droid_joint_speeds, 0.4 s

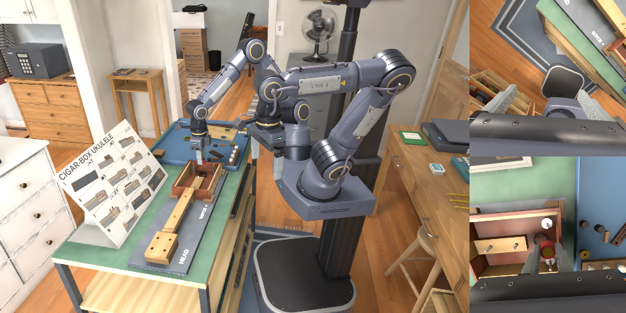R joints -26 42 -12 92 -13 54 44, 478 -75 943, 0 -1 -100, -33 -94 1, 25. L joints 7 -10 6 102 -20 88 16, 301 328 1151, 0 0 -100, 30 -96 0, 110. Torso joints 521. Base. Camera 480 1031 1606, -11 -85 -51, -99 14 -2

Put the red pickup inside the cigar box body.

[-0.03, 0.13, 0.01, 0.03, 0.00, -0.14, 0.08, 1.00, 0.00, 0.00, 0.00, 0.00, 0.00, 0.00, 0.00, 0.00, 0.000, 0.000, 0.000, 0.000]
